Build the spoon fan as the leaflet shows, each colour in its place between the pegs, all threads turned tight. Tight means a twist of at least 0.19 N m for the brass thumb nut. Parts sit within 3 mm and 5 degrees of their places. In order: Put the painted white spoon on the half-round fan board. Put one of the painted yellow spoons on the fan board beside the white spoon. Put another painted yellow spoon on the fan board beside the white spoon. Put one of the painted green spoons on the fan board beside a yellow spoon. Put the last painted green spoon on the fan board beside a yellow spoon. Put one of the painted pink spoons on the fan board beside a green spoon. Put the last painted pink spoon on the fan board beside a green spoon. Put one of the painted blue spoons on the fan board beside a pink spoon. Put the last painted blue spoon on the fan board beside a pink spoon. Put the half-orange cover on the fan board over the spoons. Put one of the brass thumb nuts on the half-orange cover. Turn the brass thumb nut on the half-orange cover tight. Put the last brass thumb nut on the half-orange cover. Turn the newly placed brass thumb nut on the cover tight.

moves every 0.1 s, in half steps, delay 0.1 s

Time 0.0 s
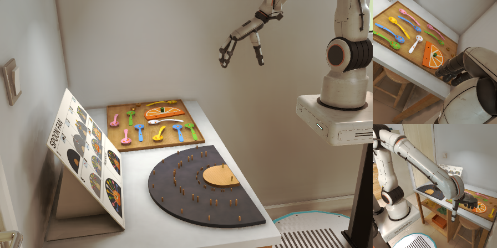C523 R561598652500600499401500487136t521485675i530648677m506649678r482650673l460647646e632482582

hold
R500500498
Ri501500500m501500500r500485502l500497502
Ri503500500m502500500r501441491l502469509
Rm503500500r502417458l509424494
Ri502501500r503434425l510416453
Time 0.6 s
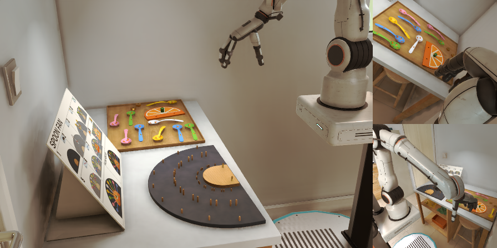C523 R561598652500600499401500487136t521485675i532648677m507649678r483603669l462623654e632482582

Rr501474440l505452435
Rr501495474l502489452
Rr501500497l500501485
Ri501499500r501500495l501501494
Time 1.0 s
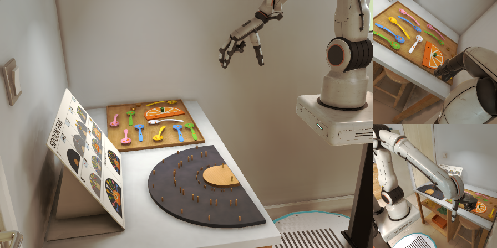C523 R561598652500600499401500487136t521484675i533648677m509649678r485557599l469555589e632482582

R494498497500504500500t500506502i501494501m500494500
R483498494500508500500t500511501i500490500m500488500
R468498488500516500500t500511501i500494499m500488500
R454498484502522500500t500511500i500496498m500488500r500500499
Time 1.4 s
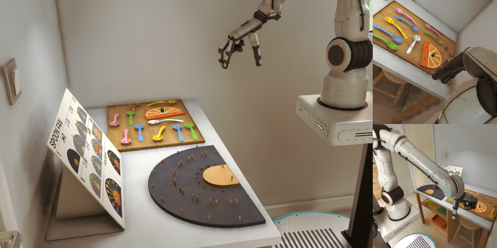C523 R558598652500600499400500492123t522493677i533636680m509640678r486557595l470556585e632482581

R441498479502528500500t500511500i500493499m500488500
R430496475502532502500t500511500i500489500m500488500
R430498473502534502500t500511500i500489500m500488500
R428498471502536502500t500511500i500489500m500488500
